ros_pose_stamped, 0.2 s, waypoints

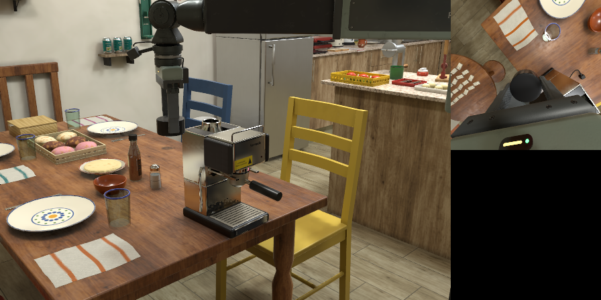R 510 -621 331, 0 0 -100, -40 -92 0, 67. Camera 1114 297 613, -62 -73 -31, -76 65 -1
pose: {position: {x: 0.5098, y: -0.6208, z: 0.3308}, orientation: {x: 0.979, y: -0.205, z: 0.002, w: 0.001}}
gripper: {position: 0.0668}

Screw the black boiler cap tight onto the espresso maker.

pose: {position: {x: 0.4536, y: -0.6341, z: 0.3307}, orientation: {x: 0.993, y: 0.117, z: 0.000, w: 0.002}}
gripper: {position: 0.0568}
